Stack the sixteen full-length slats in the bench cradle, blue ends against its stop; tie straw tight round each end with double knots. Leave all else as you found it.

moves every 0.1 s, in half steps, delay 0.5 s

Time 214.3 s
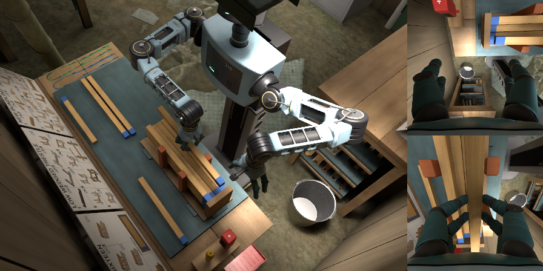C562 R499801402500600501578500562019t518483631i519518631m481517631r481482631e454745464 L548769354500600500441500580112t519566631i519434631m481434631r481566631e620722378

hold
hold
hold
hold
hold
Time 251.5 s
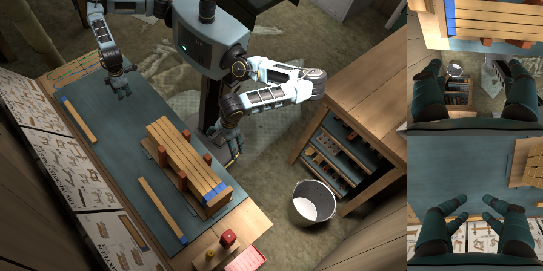C562 R423804465500600500550500413025t519479631i519521631m481521631r481480631e400747539 L531775391500600500433500574112t519566631i519434631m481434631r481566631e600728423

R414528599500606504500
R414534601501606506500
R414542601501608508500
R416548601501608508500
R418552599503608508500
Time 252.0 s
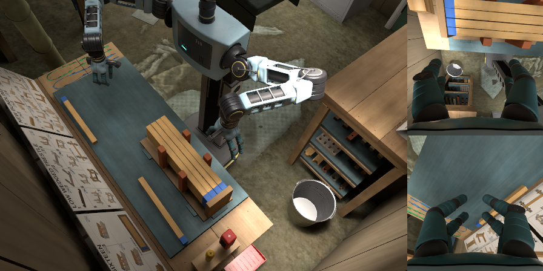C562 R403806484500600499477499403025t519479631i519521631m481521631r481480631e401750561 L531775391500600500433500574112t519566631i519434631m481434631r481566631e600728422

R417554595503606510500
R419558591505602510500
R420560587505598508500
R424560580507590505500
R425560574507584505500e493502493
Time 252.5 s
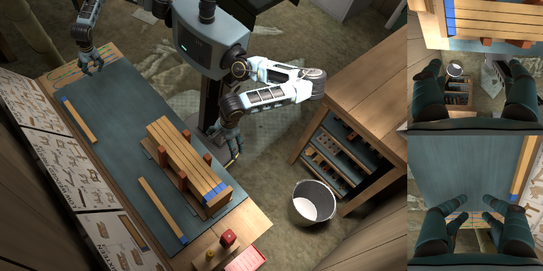C562 R385813504496600500417497444026t519479631i519521631m481521631r481480631e407754577 L531775391500600500433500574112t519566631i519434631m481434631r481566631e600728422

R429560568507576505500
R430560561504570504500
R430566558504562502500
R429570554504558502500
R431576549502552502500
